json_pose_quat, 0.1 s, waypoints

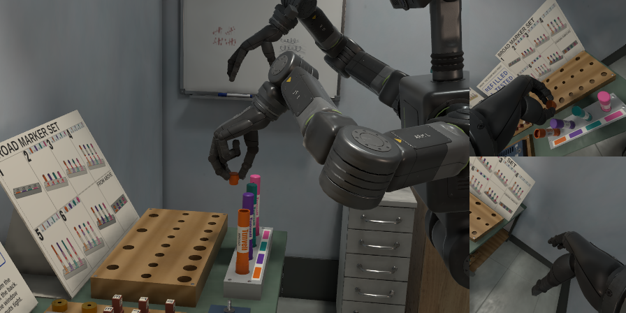R 459 -270 291, 0 0 -100, 100 0 0, 96, tips 15 -12 123, 21 106 124, 4 106 125, -13 107 122, -28 104 102. L 474 170 158, 1 0 -100, -100 6 -1, 13, tips 15 -33 124, 23 -61 125, 5 -61 125, -10 -43 56, -22 -42 51. Base. Camera 393 1323 481, 7 -97 -24, -100 -8 3
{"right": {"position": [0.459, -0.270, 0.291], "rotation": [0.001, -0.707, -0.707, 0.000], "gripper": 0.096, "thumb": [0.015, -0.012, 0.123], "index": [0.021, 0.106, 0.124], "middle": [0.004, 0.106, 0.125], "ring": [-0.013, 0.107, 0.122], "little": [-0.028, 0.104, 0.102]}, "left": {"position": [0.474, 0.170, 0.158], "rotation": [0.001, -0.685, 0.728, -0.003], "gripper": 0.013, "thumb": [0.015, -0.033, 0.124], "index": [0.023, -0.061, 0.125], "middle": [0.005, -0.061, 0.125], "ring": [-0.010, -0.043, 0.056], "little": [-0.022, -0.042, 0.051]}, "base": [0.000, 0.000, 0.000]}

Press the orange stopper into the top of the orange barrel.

{"right": {"position": [0.459, -0.269, 0.291], "rotation": [0.000, -0.707, -0.707, 0.001]}, "left": {"position": [0.452, 0.249, 0.154], "rotation": [0.003, -0.685, 0.728, 0.001], "gripper": 0.000, "thumb": [0.016, -0.058, 0.114], "index": [0.022, -0.049, 0.121], "middle": [0.005, -0.047, 0.119], "ring": [-0.011, -0.043, 0.056]}}
